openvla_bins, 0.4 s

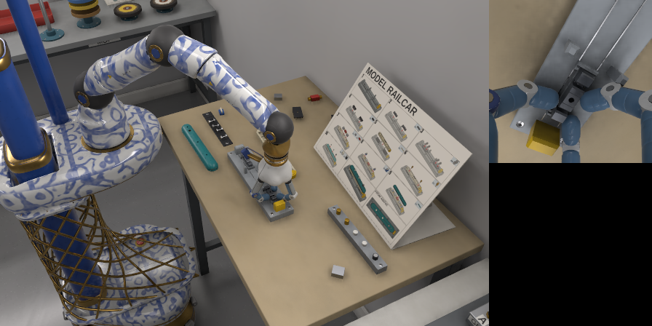R 78 89 1275, 1 68 74, 90 -33 29, 21, tips 0 -21 133, 15 10 132, -14 9 131. Base. Camera 950, -3 -74 -67

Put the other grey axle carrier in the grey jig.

120 100 121 125 119 115 62 128 124 128 133 131 128 124 130 128 128 128 128
